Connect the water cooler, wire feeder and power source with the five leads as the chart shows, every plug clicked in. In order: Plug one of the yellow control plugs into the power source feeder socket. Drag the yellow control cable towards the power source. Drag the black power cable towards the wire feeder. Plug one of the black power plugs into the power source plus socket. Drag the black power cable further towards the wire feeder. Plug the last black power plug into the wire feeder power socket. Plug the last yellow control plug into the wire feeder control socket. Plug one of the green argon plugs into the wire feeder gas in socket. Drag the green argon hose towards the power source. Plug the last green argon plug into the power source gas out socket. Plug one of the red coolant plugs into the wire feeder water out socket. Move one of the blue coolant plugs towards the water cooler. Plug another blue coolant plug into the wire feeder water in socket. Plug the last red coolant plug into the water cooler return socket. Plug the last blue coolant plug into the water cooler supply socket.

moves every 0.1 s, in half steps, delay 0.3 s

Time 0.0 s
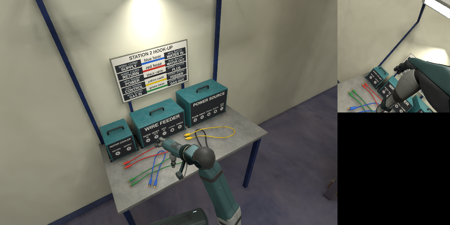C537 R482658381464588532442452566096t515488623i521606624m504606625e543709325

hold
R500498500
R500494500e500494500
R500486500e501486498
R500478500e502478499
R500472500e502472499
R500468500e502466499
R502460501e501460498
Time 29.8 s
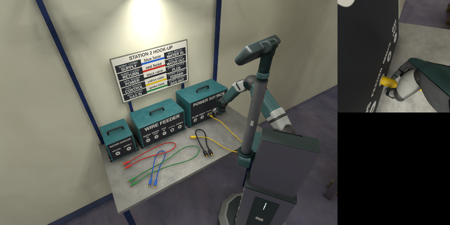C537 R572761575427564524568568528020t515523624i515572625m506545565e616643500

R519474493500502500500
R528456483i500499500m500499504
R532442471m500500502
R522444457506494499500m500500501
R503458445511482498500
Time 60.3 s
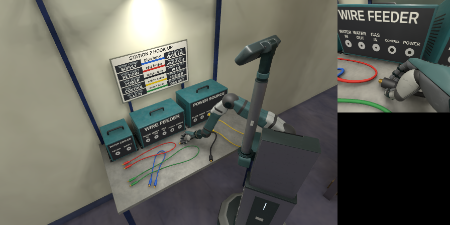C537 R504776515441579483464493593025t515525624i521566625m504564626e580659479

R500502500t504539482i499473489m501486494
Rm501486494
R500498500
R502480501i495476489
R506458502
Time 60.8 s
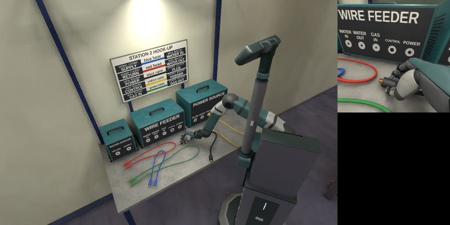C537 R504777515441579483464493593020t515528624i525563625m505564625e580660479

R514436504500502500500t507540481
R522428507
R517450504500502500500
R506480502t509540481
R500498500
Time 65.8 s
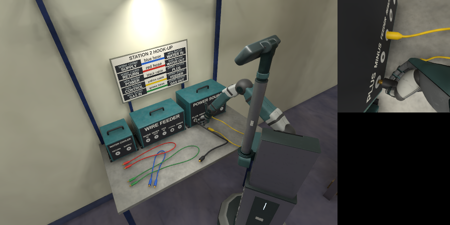C537 R541761557420554528559579517020t514529624i520564625m503565625e601644491

hold
hold
R497500508503500502500
R495502511505498503500
R490498515505498503500
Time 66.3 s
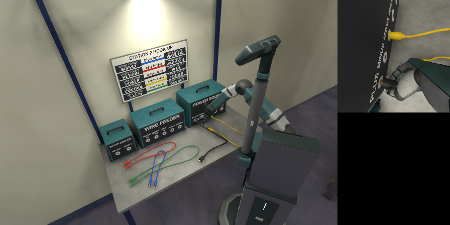C537 R540761558420554528559579518020t513529624i520564625m503565625e601644491

R485494519
R481490521t512538482
R479490524500500500500
R479490524t507538482m502486494
R479490524
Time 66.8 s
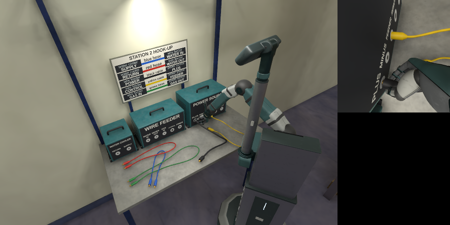C537 R539761559420552528558579520020t513530624i520564625m503565625e601646492

hold
R480490516
hold
hold
R488494507
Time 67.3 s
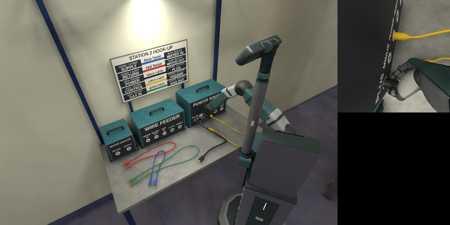C537 R538761561420553528559578519020t510532623i519567626m504568626e600646492

R497498498
R499500494
R502500494
R503500495
hold
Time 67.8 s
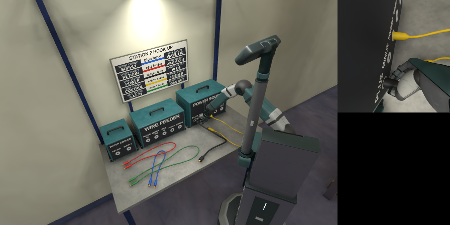C537 R539761560420552528558579520020t512532623i520566626m505568626e601645492

hold
Rt503519493i500485495m500492497
Rt500501500i500500501m500499500
Rt500498500i500502500m500502500
Rt500496500i499504500m500504500
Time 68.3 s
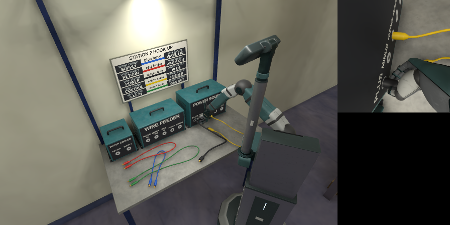C537 R539761560419552528558579521021t512531623i520566626m505568626e601645492

Rt501489500i500509499m500509499
R499500497t502488500i500509499m500509499
R501500498502500501500t502492501i501504500m500503500
hold
R509490497t501500501
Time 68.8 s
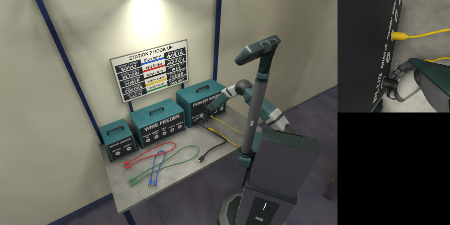C537 R539761560419552528558579521039t513521624i520575625m505576625e601645491

R523472491500502500500i500499500
R534454477501500498500
R537440462501496498500
R532444452505488496500
R521462447510476492500
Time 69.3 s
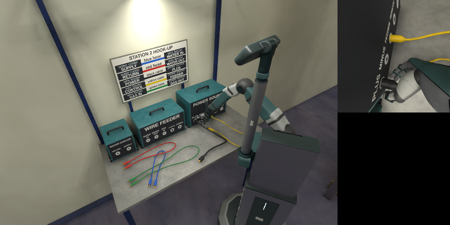C537 R543756557419552529558579521042t515518625i521575626m505576626e604640489

R512482450512468489500
R505494456513464487500
R502500458515464488500
R499502461515464488500
R499502461515466488500
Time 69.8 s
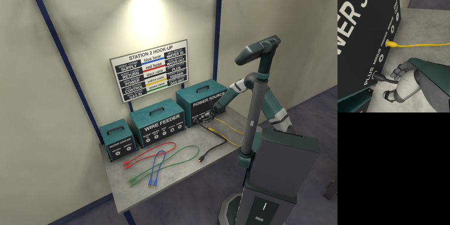C537 R549748545418555516557572540042t515519625i521575626m505575626e610629481

R499500461515466488500
R501500460515466488500
R499502461515466488500
R499502461515466488500
R498502460517466489500
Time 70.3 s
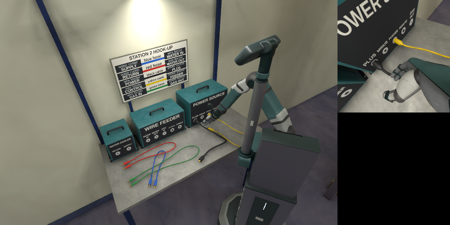C537 R549748534422562499546560566042t515519625i521575626m505575626e611627477

R498502460517466489500
R499502461515466488500
R499500461515466488500
R498500460517464489500
R498502460517464489500
